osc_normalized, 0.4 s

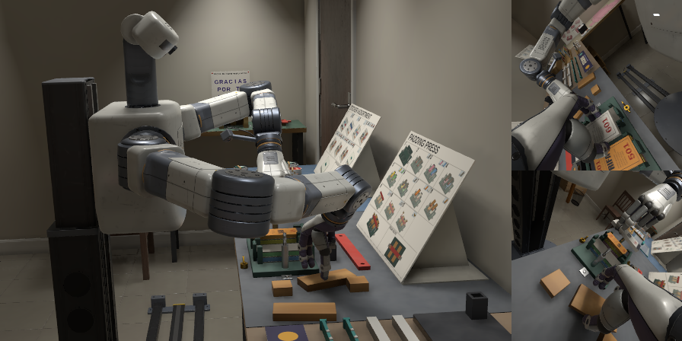R 415 -187 841, 0 0 -100, -31 95 0, 57, tips 15 11 125, 24 83 125, 6 84 125, -10 40 67, -22 39 60. L 329 0 923, 1 0 -100, 0 100 0, 45, tips 15 -15 124, 23 -74 125, 6 -75 125, -10 -43 56, -22 -42 51. Base. Camera 213 -1449 1328, 6 98 -21, 100 -7 -3

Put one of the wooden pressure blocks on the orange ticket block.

[0.000, 0.000, 0.000, 0.000, 0.000, 0.000, -0.20, 0.000, 0.000, 0.000, 0.000, 0.000, 0.000, 0.000, 0.000, 0.000, 0.000, 0.000, 0.000, 0.000, 0.000, 0.000, 0.013, -0.214, -0.201, 0.000, 0.000, 0.000, 0.37, 0.000, 0.000, 0.000, 0.000, 0.000, 0.000, 0.000, 0.000, 0.000, 0.000, 0.000, 0.000, 0.000, 0.000, 0.000, 0.000, 0.000, 0.000]
